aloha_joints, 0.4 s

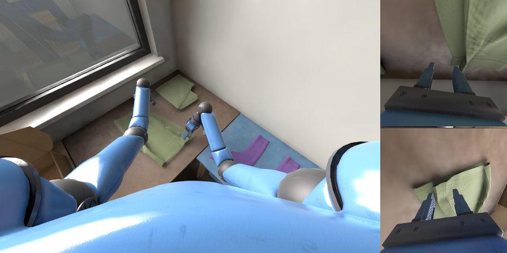R joints -16 13 95 33 -112 -16, 444 5 46, -24 46 -85, -63 60 50, 45. L joints 2 39 58 -21 -84 39, 706 316 61, 22 37 -90, -67 73 14, 45. Torso joints 652. Base. Camera 97 -3 761, 50 -2 -87, -4 -100 0
[0.031, 0.685, 1.015, -0.373, -1.461, 0.681, 0.48, -0.277, 0.235, 1.656, 0.578, -1.949, -0.281, 0.48, 0.652, 0.000, 0.000, 0.000]

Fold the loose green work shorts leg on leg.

[0.031, 0.685, 1.015, -0.373, -1.461, 0.681, 0.48, -0.314, 0.205, 1.764, 0.511, -1.931, -0.332, 1.00, 0.652, 0.000, 0.000, 0.000]
